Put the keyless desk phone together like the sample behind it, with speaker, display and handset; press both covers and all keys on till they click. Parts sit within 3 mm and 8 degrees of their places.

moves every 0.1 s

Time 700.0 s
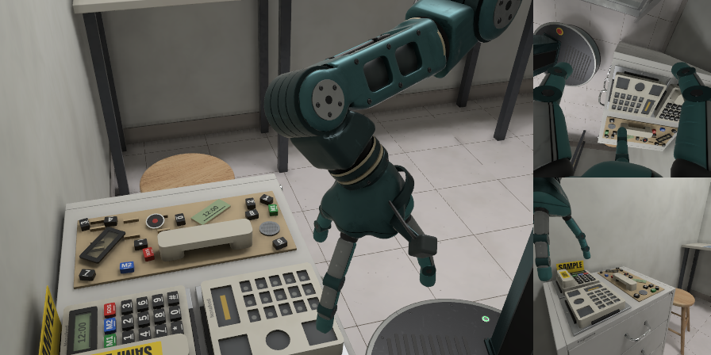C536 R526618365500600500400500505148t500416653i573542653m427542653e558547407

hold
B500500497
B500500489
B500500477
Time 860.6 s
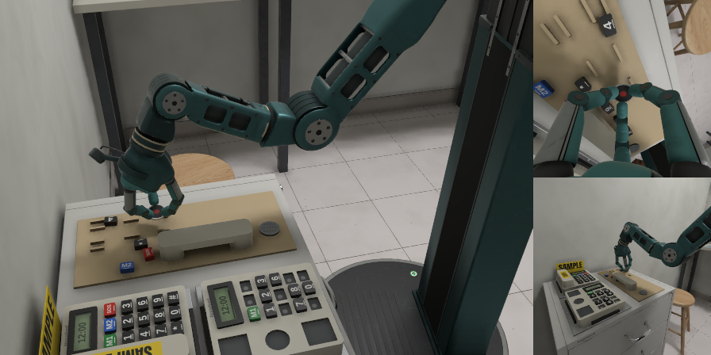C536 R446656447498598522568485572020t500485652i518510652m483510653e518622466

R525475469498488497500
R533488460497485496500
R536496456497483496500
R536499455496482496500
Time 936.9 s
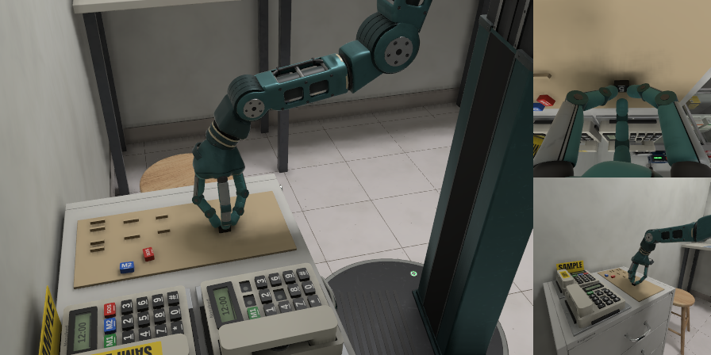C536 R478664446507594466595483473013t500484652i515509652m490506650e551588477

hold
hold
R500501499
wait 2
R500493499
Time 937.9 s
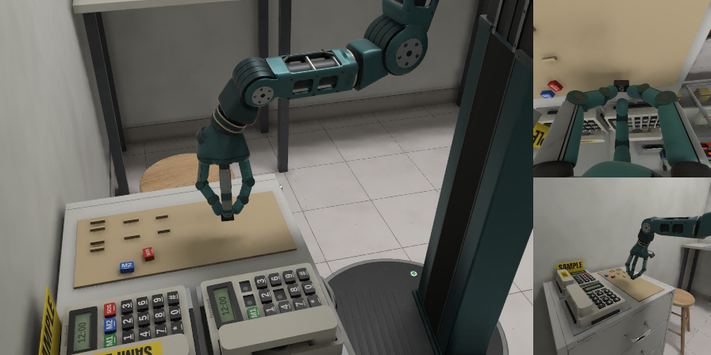C536 R480654442504595469591484462013t500483653i515509652m490506650e555589477

R517484469505529499500
R517493466504531500500
R517498466503532500500
R518501466502532500500
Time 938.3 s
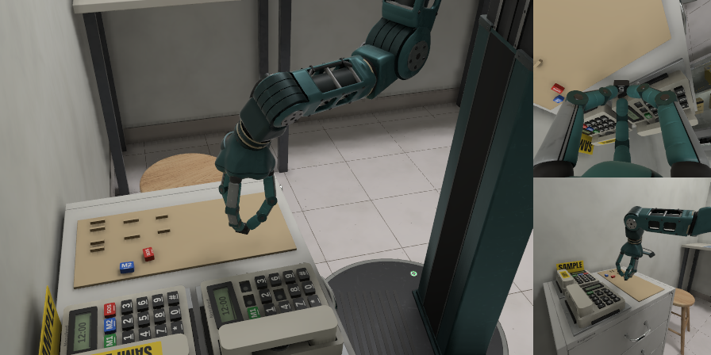C536 R488649426490597477560487421013t500483653i515509652m490506650e554588470

R518500466501532501500
R518500467500531501500
R518500467499531502500
R518500466498532502500
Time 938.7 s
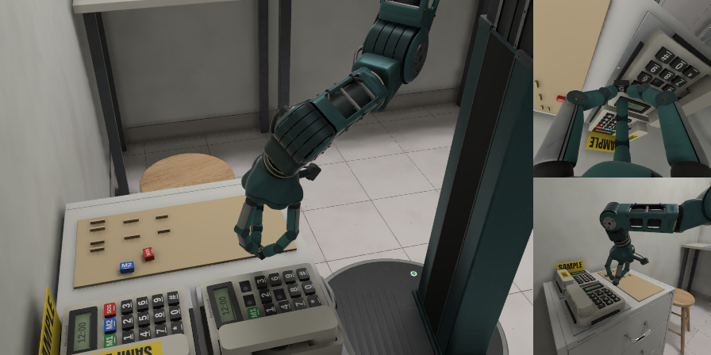C536 R494649413479596484522489403013t500483653i515509652m490506650e550585457

R518501466497531503500
R517502468497529504500
R515505473497526504500
R509510483497517502500
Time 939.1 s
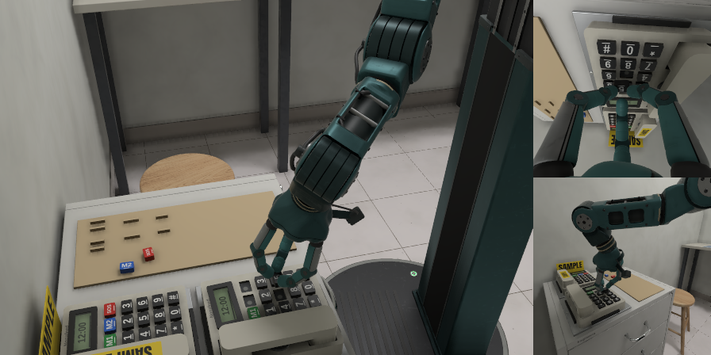C536 R502651398467594493477485404013t500483653i515509652m490506650e548578443

R503513493498507500500
R501509499499502500500
R500503500
hold
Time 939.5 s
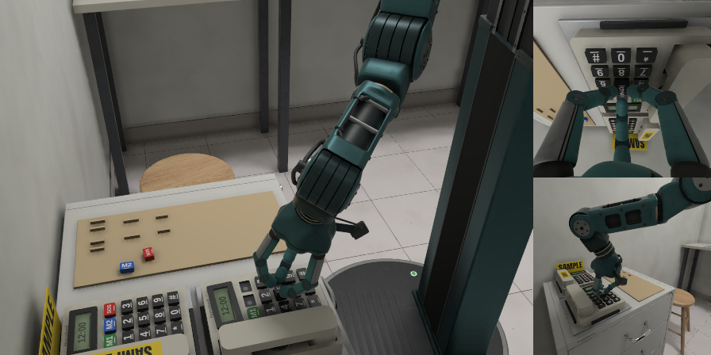C536 R502654397466594493474483405013t500483653i515509652m490506650e547576440

hold
R500502500501500501500
R500505500501499502500
R500505499501499502500
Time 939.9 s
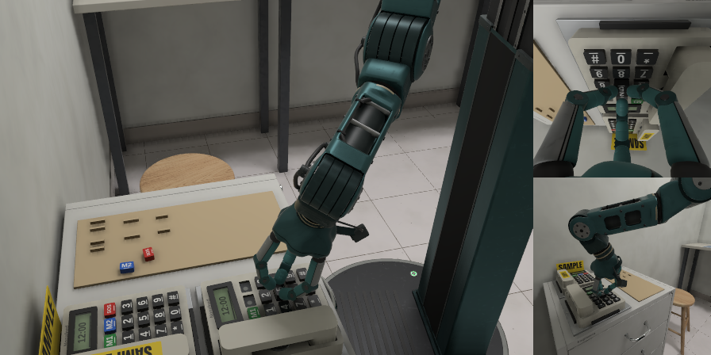C536 R502656397464593494475484405013t500483653i515509652m490506650e547575439

R500504500
R500502500t500501499i498499499m498501501
Rt500497500i502501500m494504502
Rt500494500i504503500m491505502
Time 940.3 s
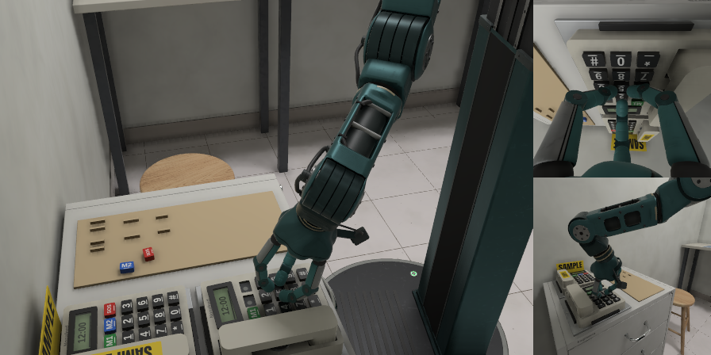C536 R502657397464593494475484405018t500482652i515509652m487508651e546575438

Ri505503500
Rm495503501
hold
hold
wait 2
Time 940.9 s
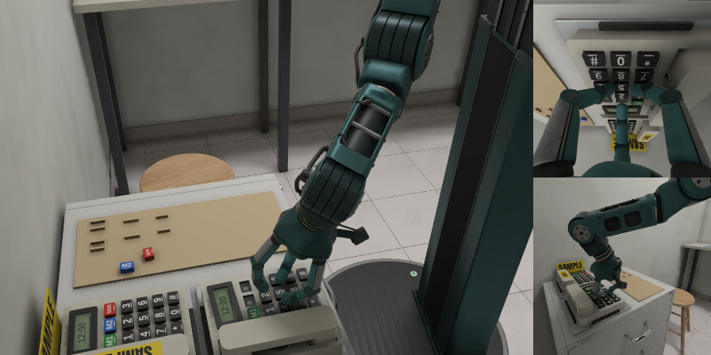C536 R502656397464593494475484405028t500478652i519511652m480511653e546575438

R500498500
R500497500t500503500i498499500m503498500
R501498501t500505500i496498500m505497500
Rt500505500
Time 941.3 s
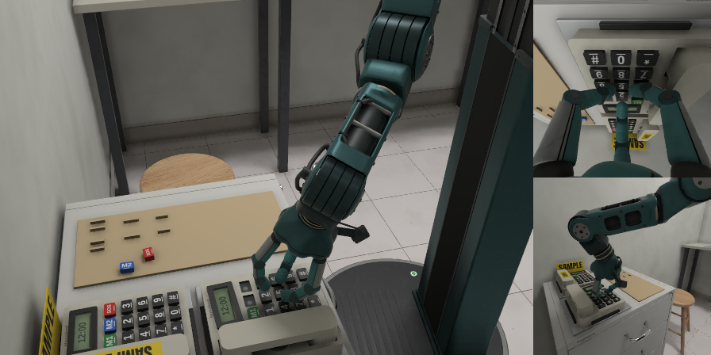C536 R503656397464593494475484405022t500481653i517510652m484509653e547575439

R502500501t500505500i496498500m505497500
R502500501t500505500i496498500m505497500
R501500501t500505500i496498500m505497500
Rt500505500i496498500m505497500
